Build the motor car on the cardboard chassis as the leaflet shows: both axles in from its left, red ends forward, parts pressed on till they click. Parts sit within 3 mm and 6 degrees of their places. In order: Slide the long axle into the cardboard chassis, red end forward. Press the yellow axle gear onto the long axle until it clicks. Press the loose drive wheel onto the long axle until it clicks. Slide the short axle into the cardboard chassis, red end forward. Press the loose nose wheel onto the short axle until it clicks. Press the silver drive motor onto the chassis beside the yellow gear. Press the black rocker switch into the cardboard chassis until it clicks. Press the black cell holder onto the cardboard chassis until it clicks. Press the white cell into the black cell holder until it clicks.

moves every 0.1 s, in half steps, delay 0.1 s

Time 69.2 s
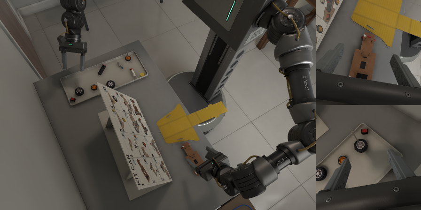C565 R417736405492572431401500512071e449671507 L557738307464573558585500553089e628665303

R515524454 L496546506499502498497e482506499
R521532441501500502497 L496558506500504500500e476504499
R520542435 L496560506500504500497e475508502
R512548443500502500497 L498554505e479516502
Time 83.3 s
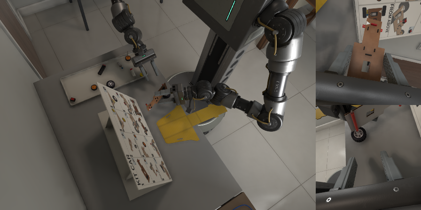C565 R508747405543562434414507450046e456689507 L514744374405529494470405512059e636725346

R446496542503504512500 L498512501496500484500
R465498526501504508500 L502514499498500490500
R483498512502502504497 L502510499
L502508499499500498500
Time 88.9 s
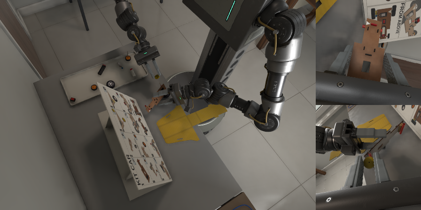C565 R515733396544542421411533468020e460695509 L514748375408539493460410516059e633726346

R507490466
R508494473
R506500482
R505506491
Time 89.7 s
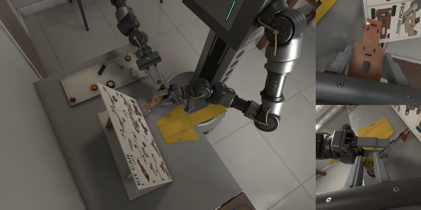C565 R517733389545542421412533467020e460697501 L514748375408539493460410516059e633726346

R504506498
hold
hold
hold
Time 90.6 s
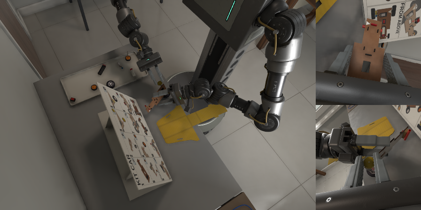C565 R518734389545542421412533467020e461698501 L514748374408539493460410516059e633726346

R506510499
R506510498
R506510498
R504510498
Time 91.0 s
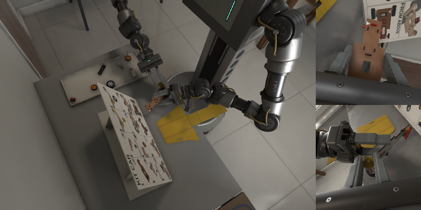C565 R519736388545542421412533467020e462699500 L514748375408539493460410516059e633726346

R504510500
R504514500
R506516499
R506520499
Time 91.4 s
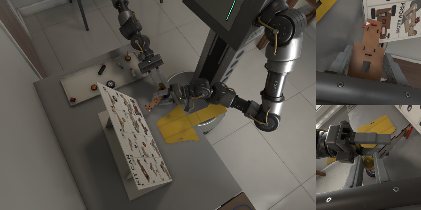C565 R519737388545541420412533467021e462700500 L514748375408539493460410516059e633726346

R506520499
hold
hold
R502512499
R500510500
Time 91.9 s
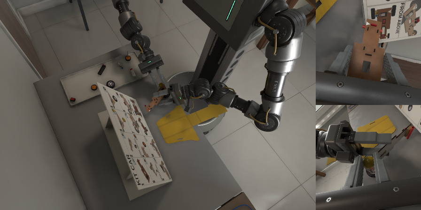C565 R520737388545540420412533467020e463701500 L514748375408539493460410516059e633726346

R498506501
R496502502504498500511
hold
R498500501503500501500
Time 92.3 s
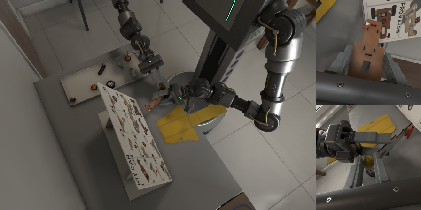C565 R519737388546541421412534466020e462701500 L514748375408539493460410516059e633726346

hold
hold
hold
R496494502
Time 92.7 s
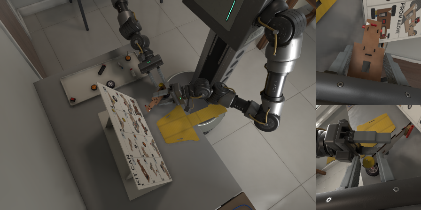C565 R519737388546542422412534467031e462700500 L514748375408539493460410516059e633726346

R493488505
R481478512501500502500
R468472518502500504510
R443476520504498509500
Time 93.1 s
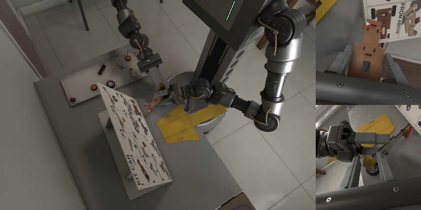C565 R517735389545543422412533467031e461698501 L514748374408539493460410516059e633726346

R421490519508496514528
R402506516512494519500e466436508
R394520512514494522514
R390526512513494525500
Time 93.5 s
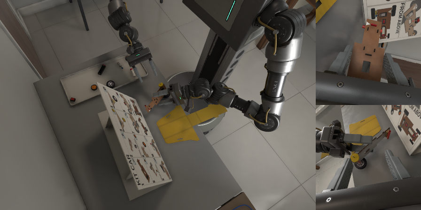C565 R503733393543551425410527466065e455688505 L514748375408539493460410516059e633726346

R390528512513494525500
R392528511513494525500
R394530511511494526500
R395532510511494526500
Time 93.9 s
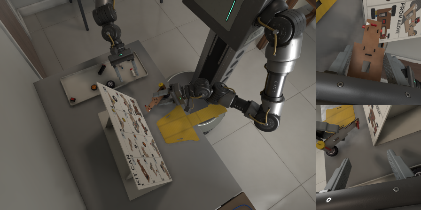C565 R480738396536564432408514464070e451679504 L514748375408539493460410516059e633726346

R406532510509494522500
R426524505505496517500
R452518505503498512500
R477510501501500508500
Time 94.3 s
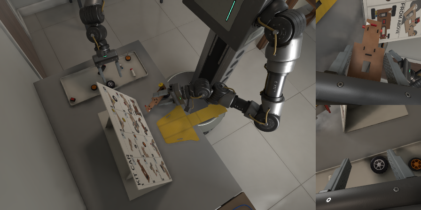C565 R461744398528573438408502461070e450674501 L514748374408539493460410516059e633726346

R494502501502500504500
R500500500
hold
R500502500500500500494
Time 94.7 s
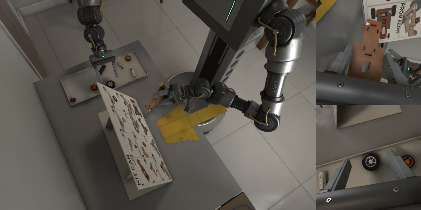C565 R458745398526574438408500461070e449674500 L514748375408539493460410516059e633726346

R501508497
R504518494500500500488
R505530491
R503538492
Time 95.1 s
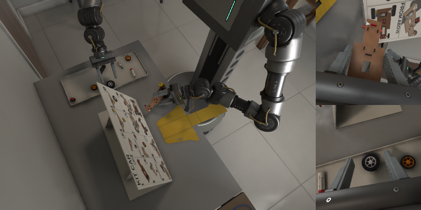C565 R458747398526574438408500460055e450675499 L514748375408539493460410516059e633726346

R502538495
R501530497
R500520500
R500510500500502500497
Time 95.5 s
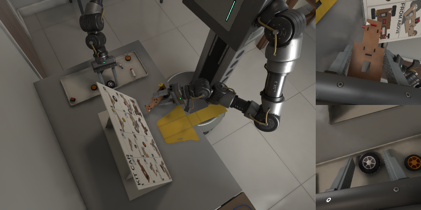C565 R458755397526574439408500460055e451679496 L514748374408539493460410516059e633726346

R500504500500500500497
R502502499500500500500
hold
R500500500500500500484
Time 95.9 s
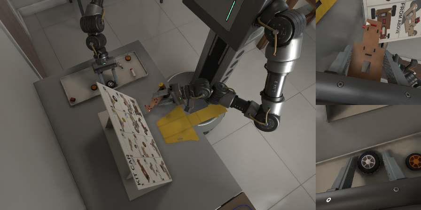C565 R458756397526574438408500461052e452680496 L514748374408539493460410516059e633726346

R500498500
hold
hold
R500500500500500500493
R500500500500500500504
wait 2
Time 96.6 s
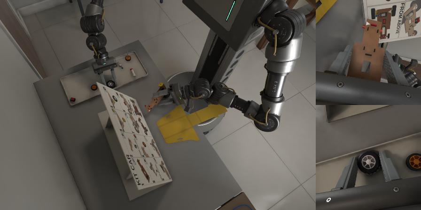C565 R459756397526574438408500461042e452680496 L514748374408539493460410516059e633726346

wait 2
R500490500
R503480501
R516468502498502496500
R535460505499502492500
R561458506498502486500
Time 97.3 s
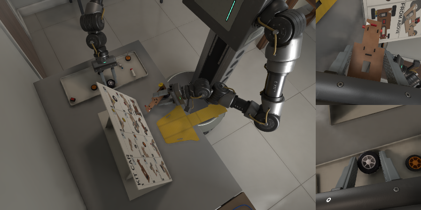C565 R460752397527574438408501461042e451678497 L514748374408539493460410516059e633726346

R583458506496504480500
R599460508494506476500e504510529
R603460508492504475500e505512528
R606460509492504475500
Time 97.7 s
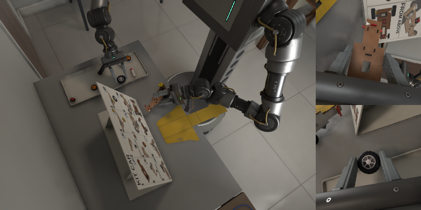C565 R475744398533569435407511464042e451679503 L514748374408539493460410516059e633726346

R603460508492506475500
R605462507492506475500
R603464506490504476500
R589474505491504480500
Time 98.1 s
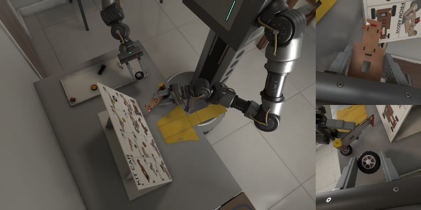C565 R497736399541558430409525467042e453683507 L514748374408539493460410516059e633726346

R573486504493504483500
R548500501
R526508500496500495500
R511508500
